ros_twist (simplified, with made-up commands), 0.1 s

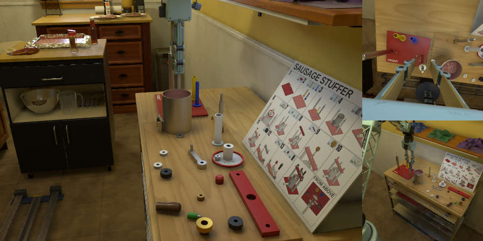R 831 221 1070, 0 0 -100, 1 -100 0, 54. Base. Camera 656 -946 1378, 14 90 -41, 99 -16 -1

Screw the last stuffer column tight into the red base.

twist: {linear: {x: 0.000, y: 0.000, z: 0.000}, angular: {x: 0.00, y: 0.00, z: 0.00}}
gripper: {position: 0.014}
cmd_vel: {linear: {x: 0.000, y: 0.000}, angular: {z: 0.00}}
